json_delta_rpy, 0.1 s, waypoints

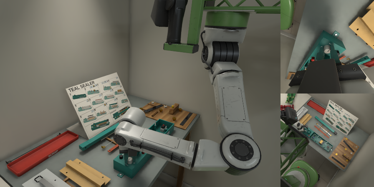R 562 255 70, 17 -17 -97, 71 70 0, 23. Base. Camera 208 762 617, 49 -79 -37, -84 -54 3

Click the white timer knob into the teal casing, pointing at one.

{"arm": {"position": {"x": 0.0, "y": -0.1, "z": -7.6}, "rotation": {"roll": -0.1, "pitch": 0.0, "yaw": 0.0}, "grip": 0.00}, "base": {"forward": -0.2, "left": -0.1, "turn_left": 0.0}}
